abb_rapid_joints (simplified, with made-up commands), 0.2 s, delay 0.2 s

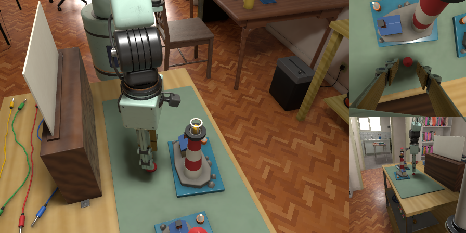R joints 0 45 104 0 31 -68, 800 0 84, 0 0 -100, 92 -38 0, 55. Torso joints 154. Camera 1282 -59 696, -69 20 -69, 27 96 0
MoveAbsJ [0.0,44.8,104.2,0.0,30.9,-67.6], v10, fine, tool0;
g_MoveTo 55.2;
Set_torso [154.3];

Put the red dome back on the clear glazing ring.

MoveAbsJ [0.0,45.8,104.3,0.0,29.9,-67.6], v60, fine, tool0;
